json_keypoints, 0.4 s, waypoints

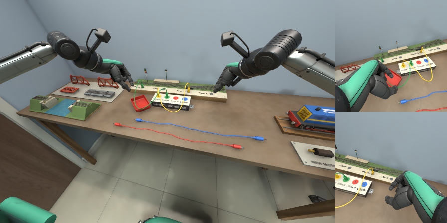R 617 -55 163, 8 40 -91, 99 -14 3, 8, tips 15 30 124, 16 63 125, 6 44 74, -10 40 66, -21 39 59. L 548 295 180, 5 -38 -92, -98 -18 2, 13, tips 14 -27 124, 16 -66 126, 7 -43 74, -10 -40 66, -21 -39 60. Base. Head 15 31. Camera 183 23 417, 70 22 -68, 25 -97 -6
{"right": {"points": [607.5, -102.8, 272.6, 603.3, -53.2, 162.5, 631.4, -57.2, 163.3], "thumb": [15.2, 30.1, 124.4], "index": [15.5, 63.5, 125.4], "middle": [6.3, 43.6, 74.1], "ring": [-9.7, 40.1, 66.3], "little": [-21.2, 39.3, 59.4]}, "left": {"points": [542.3, 340.8, 290.8, 532.0, 291.9, 180.5, 564.3, 297.7, 179.8], "thumb": [14.5, -26.9, 124.4], "index": [15.6, -66.4, 125.7], "middle": [6.7, -43.0, 73.7], "ring": [-9.6, -40.1, 66.2], "little": [-21.4, -39.2, 59.8]}, "base": [0.0, 0.0, 0.000], "head": [0.257, 0.538]}

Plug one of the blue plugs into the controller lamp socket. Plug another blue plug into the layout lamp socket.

{"right": {"points": [575.8, -111.5, 263.3, 570.2, -113.4, 142.5, 598.7, -115.9, 144.7], "thumb": [15.0, 30.2, 124.0], "index": [15.3, 64.2, 125.5], "middle": [5.6, 43.4, 74.1], "ring": [-9.8, 40.1, 66.8], "little": [-20.6, 39.3, 59.4]}, "left": {"points": [530.4, 280.1, 280.1, 518.9, 283.5, 159.5, 551.7, 287.6, 161.1], "thumb": [14.7, -27.1, 124.3], "index": [15.8, -66.4, 125.6], "middle": [6.7, -43.0, 73.9], "ring": [-9.7, -40.1, 65.5], "little": [-21.6, -39.2, 59.3]}, "base": [0.1, 0.0, 0.000]}
